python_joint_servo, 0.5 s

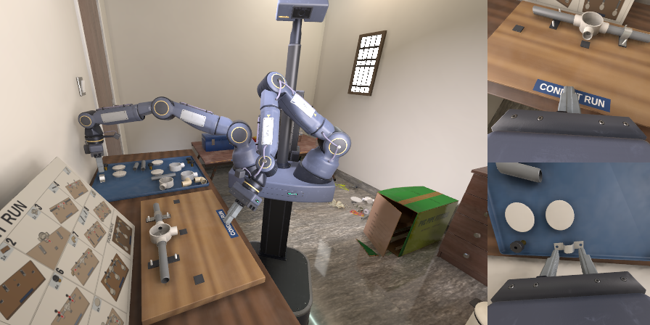R joints 75 54 8 26 -13 81 -26, 230 -813 62, 0 0 -100, 71 70 0, 38. L joints -81 73 -47 115 -39 -32 64, 415 -150 36, 50 -46 -73, -67 -74 1, 0. Torso joints 532. Base. Camera 1002 16 478, -91 -19 -36, -22 98 4
right.servo_j([1.305, 0.948, 0.133, 0.456, -0.224, 1.406, -0.453])
right.gripper.move(0.038)
left.servo_j([-1.414, 1.279, -0.821, 2.014, -0.676, -0.555, 1.113])
left.gripper.move(0.000)
torso.move(0.532)
base.move(0.000, 0.000, 0.000)

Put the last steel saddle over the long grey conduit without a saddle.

right.servo_j([1.310, 0.974, 0.131, 0.461, -0.223, 1.374, -0.454])
left.servo_j([-1.391, 1.286, -0.792, 2.010, -0.715, -0.524, 1.130])
torso.move(0.531)
